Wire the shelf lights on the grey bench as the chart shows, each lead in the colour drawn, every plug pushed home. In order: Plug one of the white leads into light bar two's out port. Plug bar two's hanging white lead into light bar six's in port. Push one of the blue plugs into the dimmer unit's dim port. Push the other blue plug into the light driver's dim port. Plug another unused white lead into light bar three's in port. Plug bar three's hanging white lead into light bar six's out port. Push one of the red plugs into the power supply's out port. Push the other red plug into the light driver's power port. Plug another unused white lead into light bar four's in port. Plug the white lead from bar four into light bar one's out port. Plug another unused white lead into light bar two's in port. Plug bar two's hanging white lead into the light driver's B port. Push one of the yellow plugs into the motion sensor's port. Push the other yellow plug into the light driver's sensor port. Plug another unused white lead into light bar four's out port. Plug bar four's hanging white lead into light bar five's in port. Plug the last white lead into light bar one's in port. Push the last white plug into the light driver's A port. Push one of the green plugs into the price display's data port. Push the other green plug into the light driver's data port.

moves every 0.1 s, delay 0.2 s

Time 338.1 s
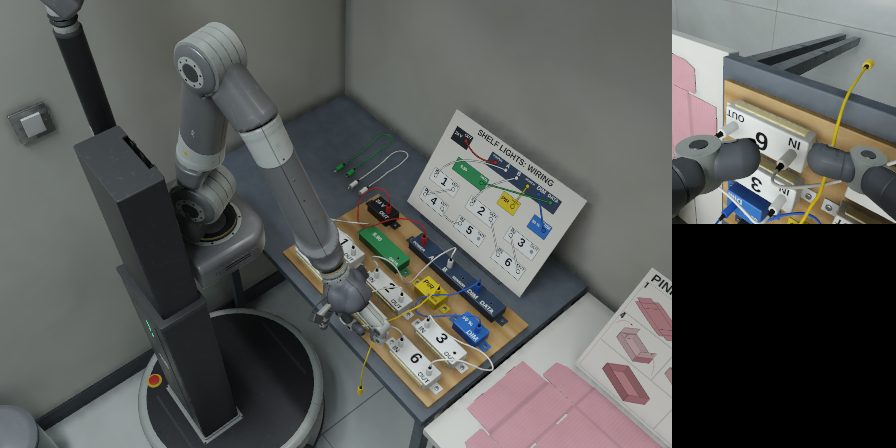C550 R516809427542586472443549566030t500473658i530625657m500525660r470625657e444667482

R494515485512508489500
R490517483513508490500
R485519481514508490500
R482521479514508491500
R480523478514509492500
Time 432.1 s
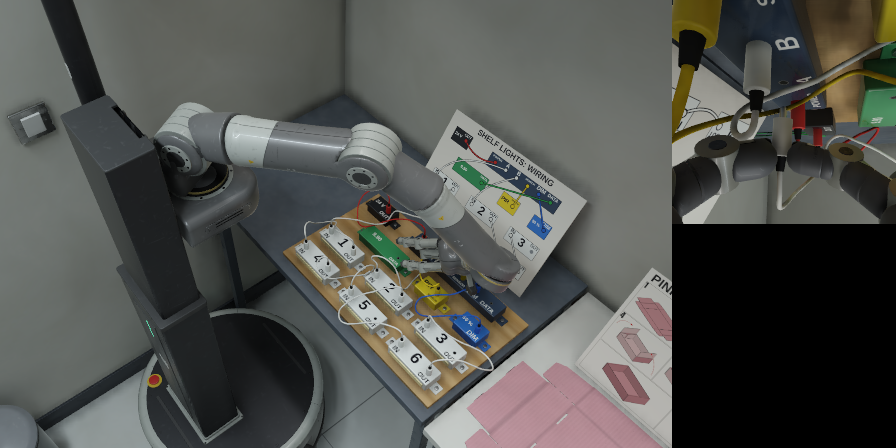C550 R563818500472562574406498466006t500483659i530594676m500512661r470594676e513705462

R503506493i500501500r500501500
R504509491501501500500
R501509497
R498507504
R497503507
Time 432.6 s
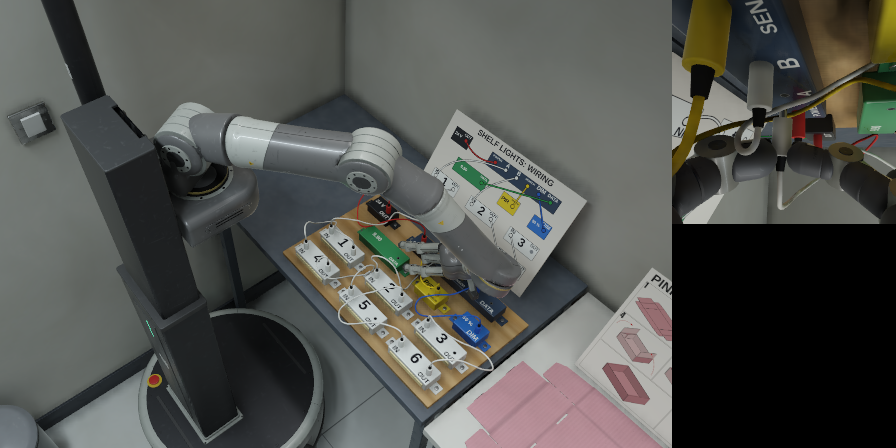C550 R564821498473561574406499467006t500483659i530593677m500512661r470593677e514709461

R497500506
R498499503
hold
Rt500509495i500501499r500501499
hold
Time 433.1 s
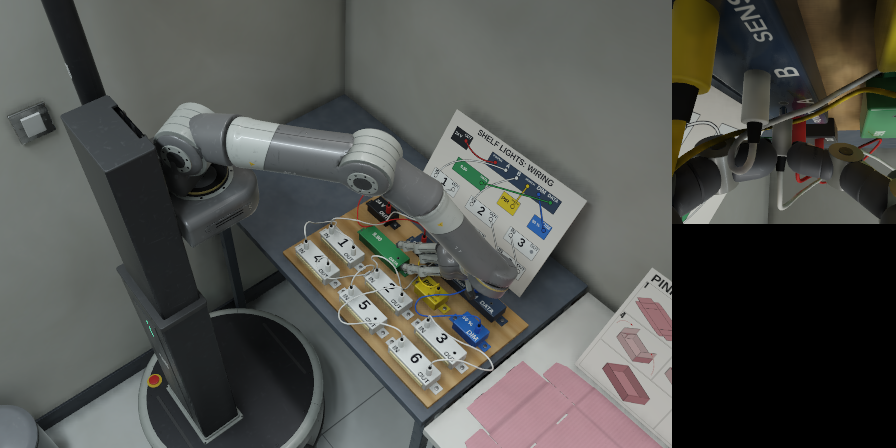C550 R563822500473561574406499467006t500483659i530593677m500512661r470593677e514708462

hold
R500500500500499499500
hold
R501501500500499499500
R501502500
R500503500
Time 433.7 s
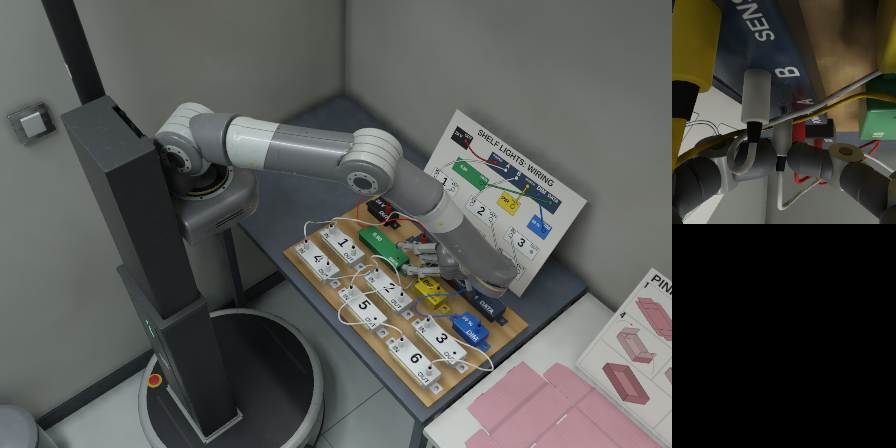C550 R563822500473562574406500465006t500483659i530594676m500512661r470594676e514708462

R499503500
R500503500
Rm500485492
R500502500t500511494i500501500m500483490
Rt500513493m500480488
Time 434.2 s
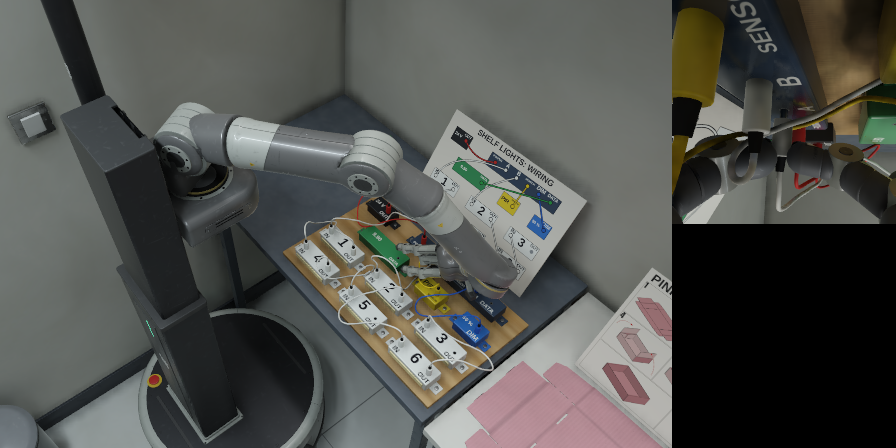C550 R563823500473562574406501465006t500483659i530594676m500512661r470594676e514709462

Rt500514492m500478486
Rt500516491m500476484
Rt500517489m500473482
R499504500
R499505501
R500506501
R500507501
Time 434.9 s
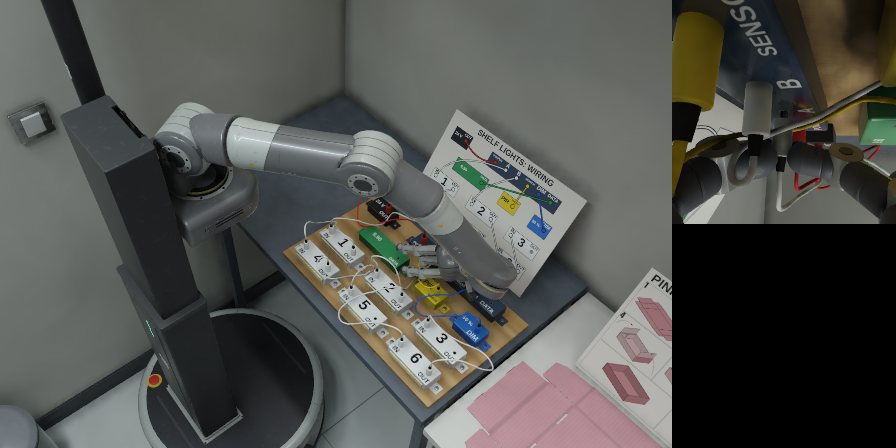C550 R563824500473562574406501465006t500483659i530595676m500512661r470594676e514710462

R499508501
R499509501
R499509501
R499507501
hold
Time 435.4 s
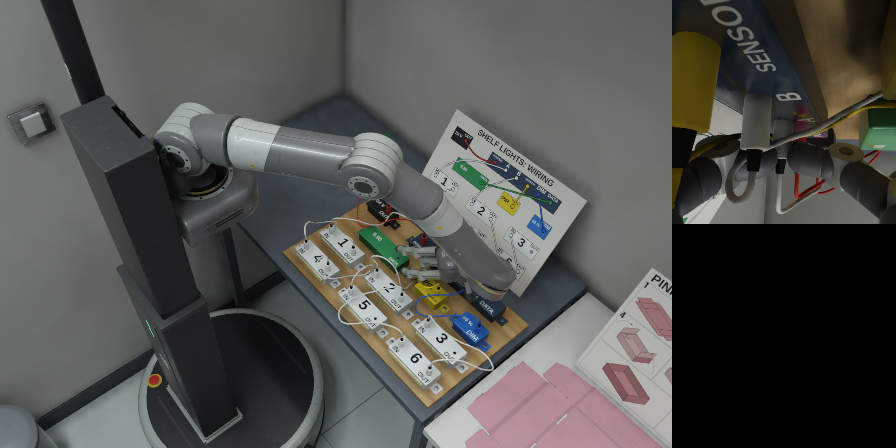C550 R563826500473562574406501465006t500483659i530595676m500512661r470594676e515711462

hold
hold
hold
hold
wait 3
R500503501
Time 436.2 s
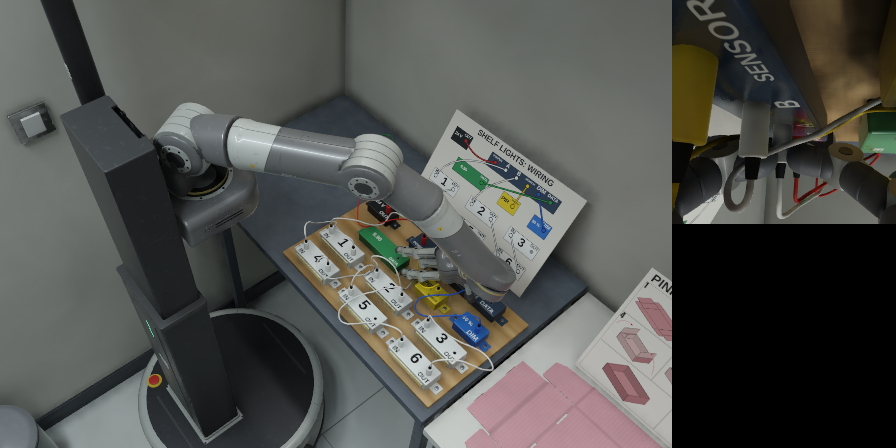C550 R563826500473562574406501465005t500484659i530595676m500512661r470594676e515712462

R500502501r500501500
Rt500512492i500507496m500481487r500508496
Rt500502497i500517491m500495495r500517491
Rt500496499i500523487m500506499r500522487
Rt500494499i500519487m500508499r500517489
Rt500494500i500514489m500509500r500513490
Rm500505500r500509493
Rt500499500m500501500
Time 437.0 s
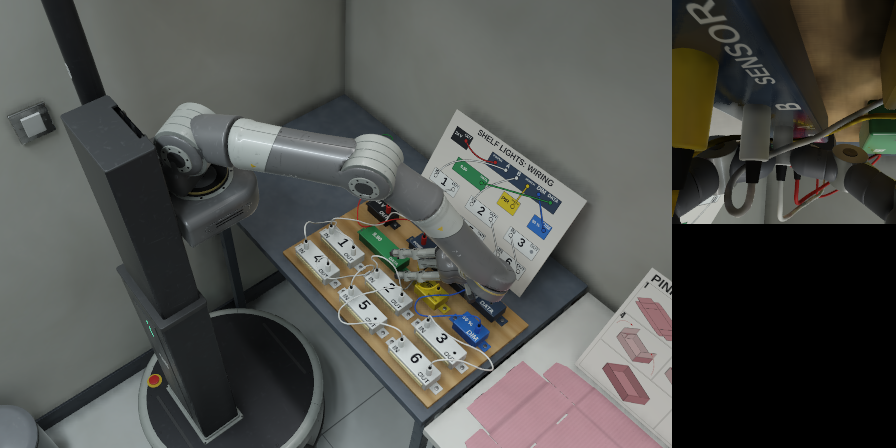C550 R563827500473562574406501465014t500480657i530618662m500518660r470617663e515712462

hold
hold
R501489496t500498501m500501501
R504478492500500501500
R509468487498501503500m500501500
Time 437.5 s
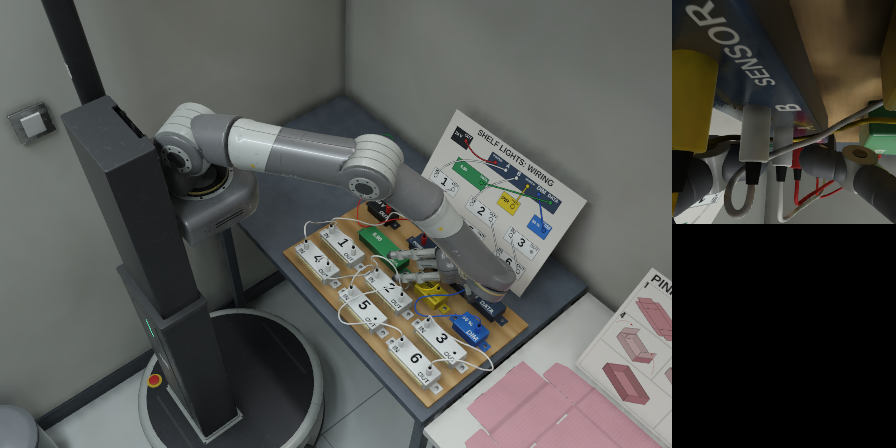C550 R563825500473562574406501465019t500478657i530624657m500520660r470624657e514711462

R510465489496503506500e496482498
R498473507491505506500e497466511
R482485527486505506500e496451529
R473491539484506506500
R471493540483507505500
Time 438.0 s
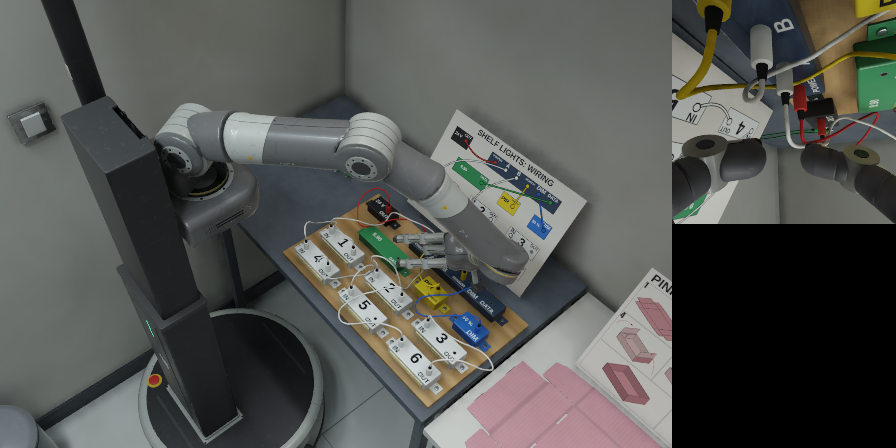C550 R562811501472569567405488473022t500476658i530624657m500521660r470624657e512694467

R471494538483507504500
R471494539483508503500
R470495540483508503500
R470495541483508503500
R471495541483508503500e478475549
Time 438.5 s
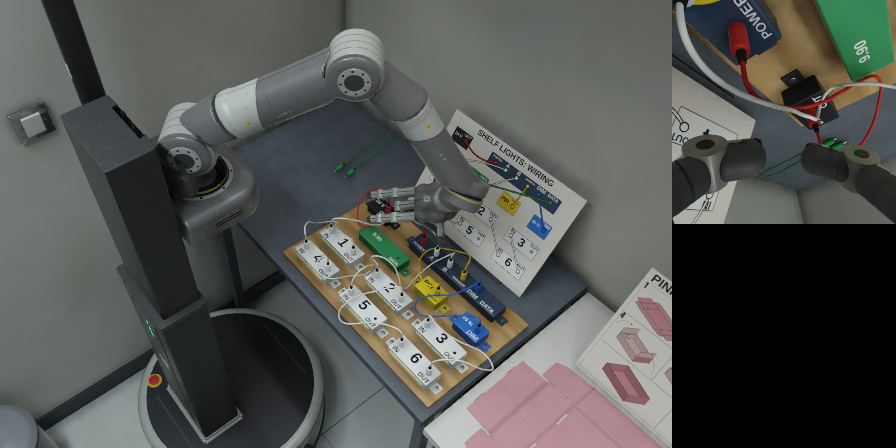C550 R546808523475585547403475495022t500476658i530624657m500521660r470624657e505670493

R472495540483508503500
R473496540483507503500
R474497540483506503500
R476499540482505504500
R477500539482504505500
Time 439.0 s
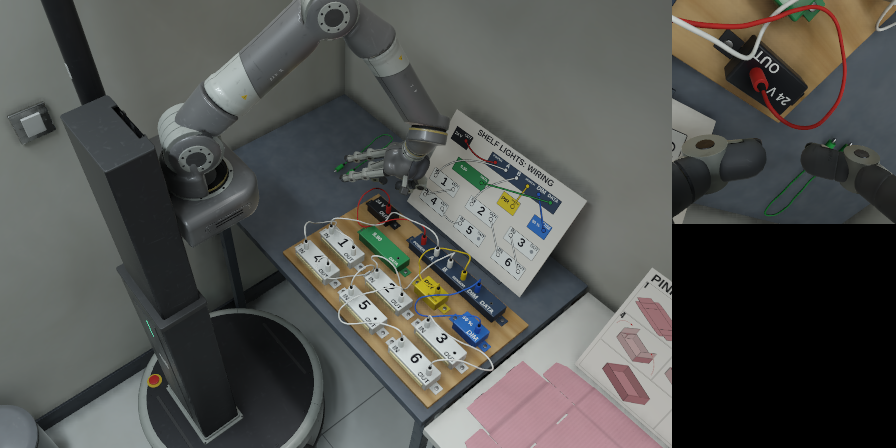C550 R531806545476595522406472519022t500476658i530624657m500521660r470624657e492659522

R480501538482503506500
R481503536482502507500e487520544
R482503535482501507500e491525539
R483504534482501507500
R484506534483501507500
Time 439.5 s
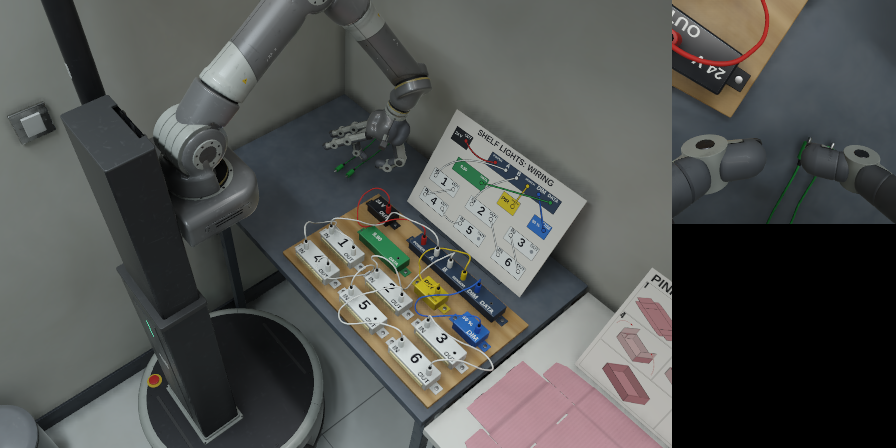C550 R520806565465593491411470534022t500476658i530624657m500521660r470624657e483668548

R484509533483502507500
R486516530483504504500
R488525526484507501500
R491533520486509498500
R495536514489510496500
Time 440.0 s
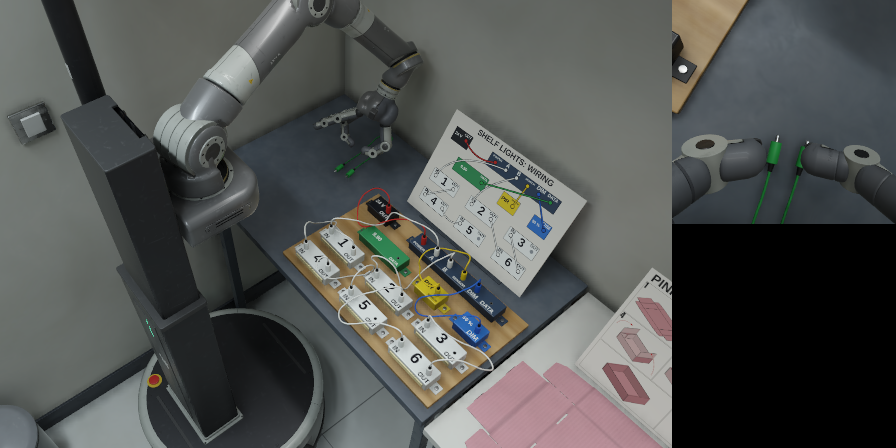C550 R512813582455582464416476549022t500476658i530624657m500521660r470624657e481691566

R497531508493507497500
R499524503497504498500e504523503
R500514501e504511500
R500504500e502501499
hold
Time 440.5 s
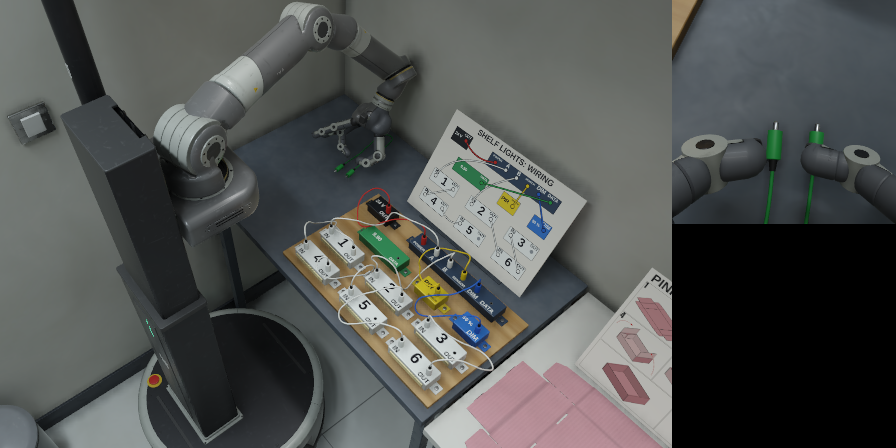C550 R510828586454579459422487561022t500476658i530624657m500521660r470624657e482708570

hold
hold
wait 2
R501500499
hold
hold
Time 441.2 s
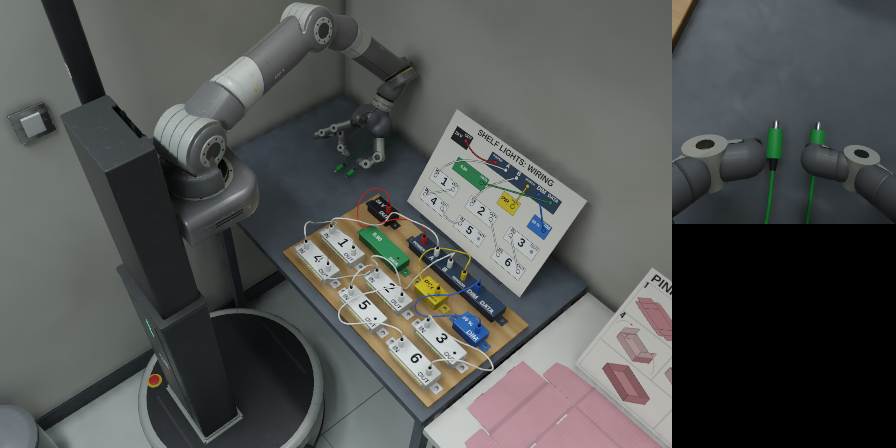C550 R510828586455579459422486560022t500476658i530624657m500521660r470624657e482707570

hold
R499506501499501500500
R499513501
R500519501500501500500
R500521500
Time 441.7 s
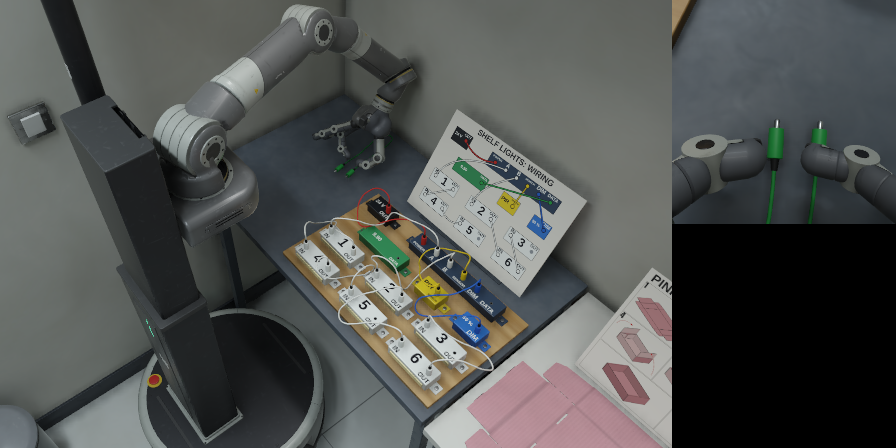C550 R510831586454579459422487561022t500476658i530624657m500521660r470624657e483710571

R500518500
R500514500
R500507500500500500500
R500502500
Rt500505500m500495500
